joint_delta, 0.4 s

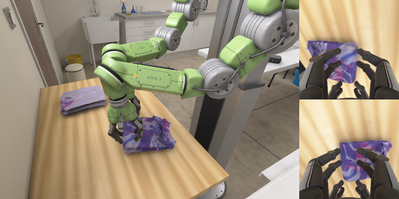R joints -30 -24 62 57 142 124 0, 372 -3 70, -12 3 -99, -97 21 12, 40, tips 18 -28 147, 18 28 147, -18 28 147, -18 -28 147. L joints -15 -19 44 76 53 -138 -125, 397 114 70, -12 3 -99, 97 -21 -12, 40, tips 19 28 147, 18 -28 147, -18 -28 147, -18 28 146. Torso joints 806. Base. Camera 465 533 518, -28 -78 -57, -94 33 1

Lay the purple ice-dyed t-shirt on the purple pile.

R524554464458517478488499t500501500i500499500m500499500r500501500 L501566461445479529478499t500499500i500501500m500500500r500500500 B500500500
